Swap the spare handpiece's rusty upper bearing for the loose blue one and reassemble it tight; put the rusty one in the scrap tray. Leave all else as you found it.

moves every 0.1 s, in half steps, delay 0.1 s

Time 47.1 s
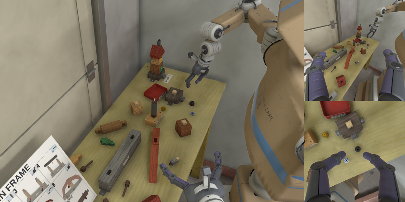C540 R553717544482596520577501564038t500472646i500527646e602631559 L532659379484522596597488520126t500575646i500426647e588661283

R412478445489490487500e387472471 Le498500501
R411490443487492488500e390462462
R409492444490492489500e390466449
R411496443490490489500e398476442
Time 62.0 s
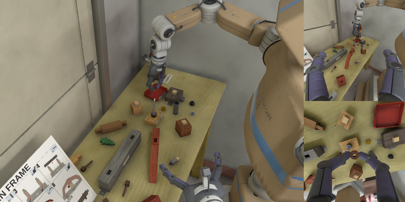C540 R512712532491599506570502572014t500485646i500516646e566623542 L532659379484522596597488519126t500575646i500426647e589661283

R510500614517508524500t500512495
R510498609517508524500i500483493
R509506605517510524500
R509524601518510525500
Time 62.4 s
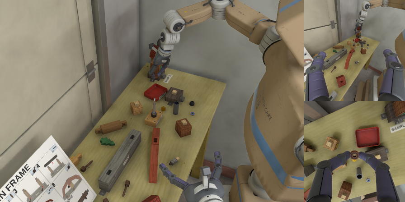C540 R513713556475595519574505567014t500485646i500516647e579625551 L532659379484522596597488519126t500575646i500426647e589661283

R507552583515510518500t500512496
R505580554510510503500i500484493
R501592527505510492500
R501588508503508490500
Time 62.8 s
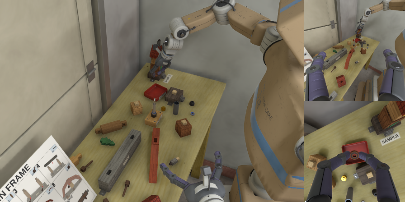C540 R513726569472592528578505563015t500485646i500516646e580630552 L532659379483522596597488520126t500575646i500426647e588661283

R501570497502506493500
R502544495
R503524497
R503508497500500500500
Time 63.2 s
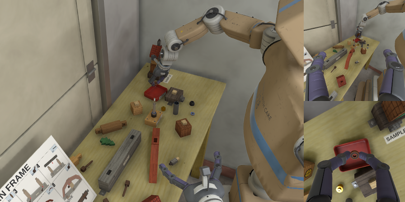C540 R513739569477593529580501560015t500485646i500516646e572639547 L532659379484522596597488520126t500575646i500426647e589661283

hold
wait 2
R502496499
hold
R500494500
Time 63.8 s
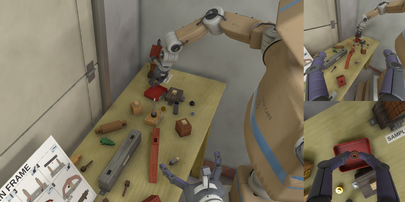C540 R513740569478593529580500560015t500485646i500516646e572639546 L532659379484522596597488519126t500575646i500426647e589661283

hold
hold
hold
R505504496
R507512495
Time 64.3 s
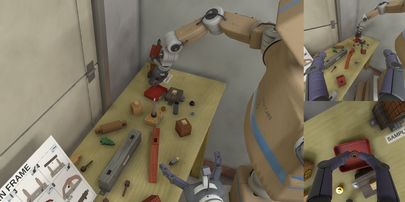C540 R513740569478593529580500560015t500485646i500516646e572639546 L532659379484522596597488519126t500575646i500426647e589661283

R508524493
R507534491
R507534491
R504528494
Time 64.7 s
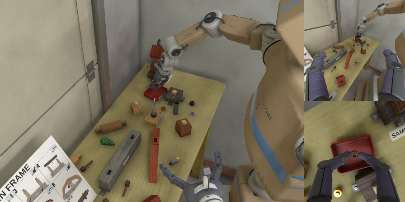C540 R514747567478593529580500560015t500485646i500516646e571643545 L531659379484522596597488520126t500575646i500426647e589661283

R503520497
R504514499t500509496i500488495
R502506499t500503499i500496499
Rt500499500i500501500
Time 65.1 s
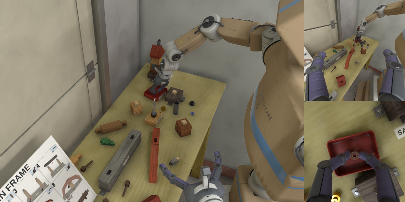C540 R515750567478593529580500560015t500485646i500517647e570646543 L532659379484522596597488520126t500575646i500426647e589661283

R502498499t500497500i500503500
Rt500496500i500504500
hold
Rt500497500i500501500
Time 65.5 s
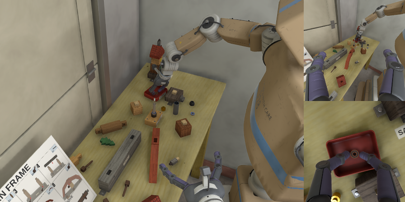C540 R515751567478593529580500560023t500481646i500520647e570646543 L532659379484522596597488519126t500575646i500426647e589661283

hold
hold
hold
R502488499
R502478499
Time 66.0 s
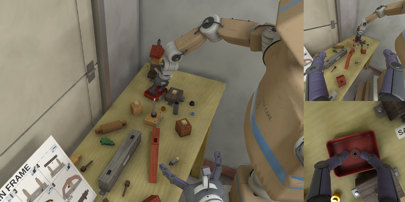C540 R514750567478593529580500560025t500479646i500521647e570646544 L531659379484522596597488519126t500575646i500426647e589661283

R504462499
R504446499
R502430499e510454516
R503422501
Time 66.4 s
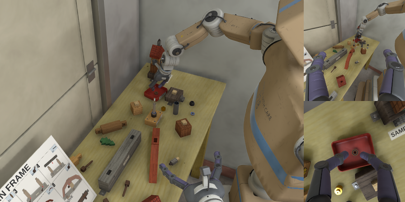C540 R515740567477593529580501560025t500479646i500521647e573639547 L532659379484522596597488519126t500575646i500426647e589661283

R502424499
R502438499
R502454499
R502472499
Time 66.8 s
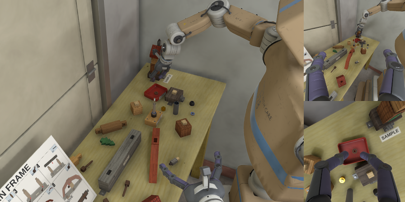C540 R515727567477593529580500560025t500479646i500521647e576632550 L532659379484522596597488519126t500575646i500426647e589661283

hold
R502494499
R502496499
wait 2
Rt500493502i500507502
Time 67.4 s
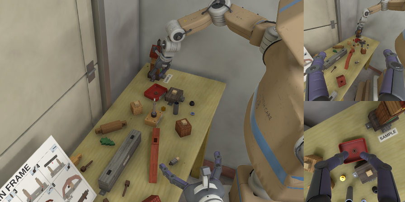C540 R515725567478593529580500560025t500479646i500521647e576631550 L532659379484522596597488519126t500575646i500426647e589661283

Rt500475505i500525505
Rt500458502i500542502
Rt500459498i500545497
Rt500471495
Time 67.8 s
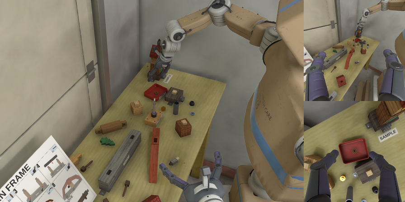C540 R515725567478593529580500560101t500440650i500558651e576631550 L532659379484522596597488519126t500575646i500426647e589661283

Rt500485496i500516496
Rt500494498
hold
hold
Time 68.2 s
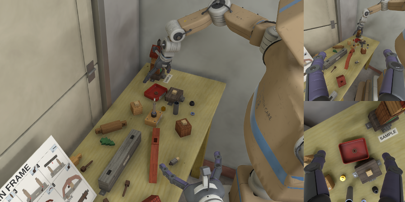C540 R515725567478593529580500560126t500426646i500573647e576631550 L532659379484522596597488519126t500575646i500426647e589661283

R510498492t500511500i500490500
R522498484t500513500i500488500
R538498469497500499500t500512500i500489500
R554500457496498500500t500508499i500490499
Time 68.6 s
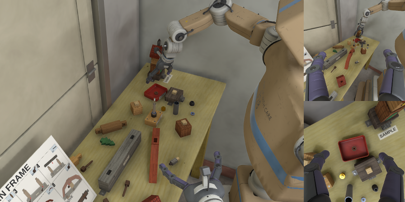C540 R518726564478593529580501560108t500438646i500562647e579631552 L531659379484522596597488519126t500575646i500426647e589661283

R571502444493498498500t500506500i500490500
R580502434493496498500t500505500i500489500
R585502430492496496500t500505500i500489500
R585502430492496496500t500507500i500489497
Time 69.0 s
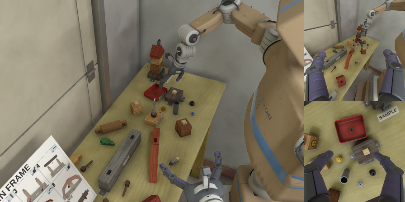C540 R534727551478595524578502562088t500445646i500550647e589631556 L532659379484522596597488519126t500575646i500426647e588661283

R585502430492498496500t500508500i500489492
R587506430492498496500t500508500i500488486
R580524434493496498500t500508497i500488487
R572542440495496498500t500508494i500489491
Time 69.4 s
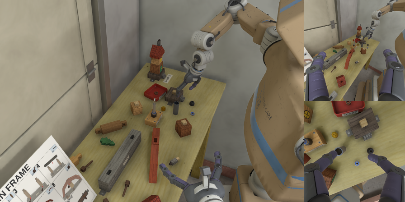C540 R552729536479596519577505564062t500455645i500533634e596633558 L532659379484522596597488519126t500575646i500426647e588661283

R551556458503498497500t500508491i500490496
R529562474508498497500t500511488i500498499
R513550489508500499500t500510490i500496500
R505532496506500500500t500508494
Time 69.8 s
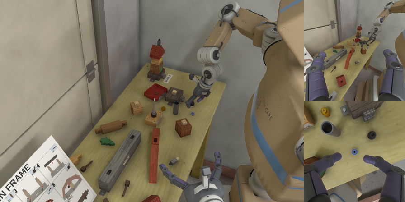C540 R559741530480595523576501564041t500468633i500526631e588640555 L531659379484522596597488520126t500575646i500426647e588661283

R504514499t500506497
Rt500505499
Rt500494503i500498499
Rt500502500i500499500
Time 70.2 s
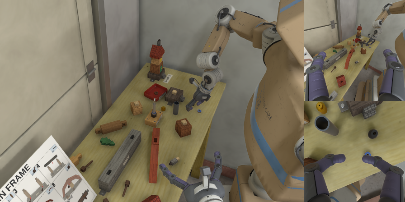C540 R559743530480595524576500565034t500473631i500523631e587641554 L532659379484522596597488519126t500575646i500426647e588661283

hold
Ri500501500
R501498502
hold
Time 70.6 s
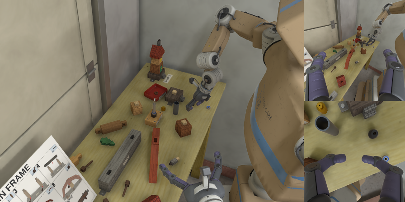C540 R559743530480595524576500565031t500476630i500523631e587641554 L532659379484522596597488519126t500575646i500426647e588661283

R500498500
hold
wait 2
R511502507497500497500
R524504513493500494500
